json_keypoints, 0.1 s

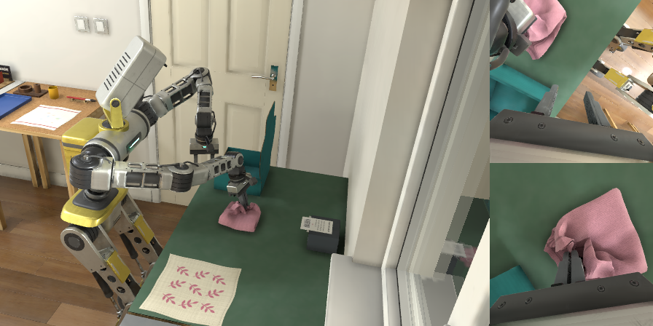R 488 166 39, 26 0 -97, -29 -95 -8, 3. L 307 194 167, 0 0 -100, -94 -34 0, 50. Base. Camera 783 -1314 1124, -17 84 -51, 97 23 5
{"right": {"points": [457.0, 166.6, 154.7, 491.5, 177.4, 39.7, 484.8, 155.6, 37.9]}, "left": {"points": [307.2, 193.7, 286.7, 274.8, 181.9, 166.6, 340.1, 205.7, 166.7]}, "base": [0.0, 0.0, 0.000]}

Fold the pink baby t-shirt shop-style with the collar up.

{"right": {"points": [453.2, 165.6, 153.7, 487.1, 175.3, 38.5, 481.9, 155.9, 37.1]}}
